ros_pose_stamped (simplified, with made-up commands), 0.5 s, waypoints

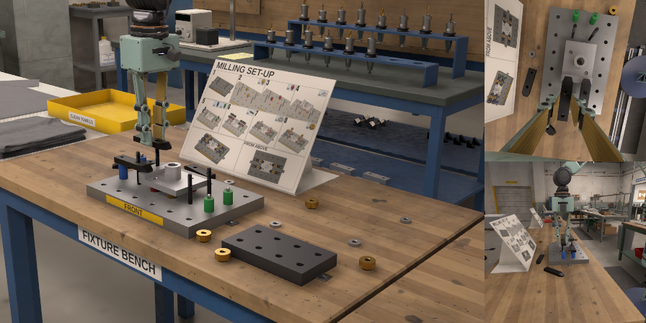R 871 136 989, -1 0 -100, -100 1 1, 27. Camera -124 -1056 1436, 70 63 -32, 67 -74 1
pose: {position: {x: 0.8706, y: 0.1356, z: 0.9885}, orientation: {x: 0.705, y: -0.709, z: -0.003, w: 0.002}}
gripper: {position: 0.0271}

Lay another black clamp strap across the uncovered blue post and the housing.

pose: {position: {x: 0.8700, y: 0.1362, z: 0.9569}, orientation: {x: 0.705, y: -0.709, z: -0.002, w: 0.002}}
gripper: {position: 0.0000}
